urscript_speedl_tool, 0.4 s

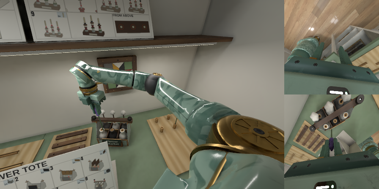R -229 358 375, 0 100 -1, 95 -1 -30, 14. L -606 450 -270, -1 100 -1, -75 0 66, 48. Base. Head -45 34. Camera 1464, 0 56 83, 100 0 0

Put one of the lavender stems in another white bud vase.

speedl(in_tool([0.034, -0.065, -0.003, 0.00, 0.00, -0.02]), a=5) # right
rq_move(234) # right
speedl(in_tool([0.000, 0.000, 0.000, 0.00, 0.00, 0.00]), a=5) # left
rq_move(144) # left
set_base([0.000, 0.000, 0.000])
set_head([0.00, 0.00])
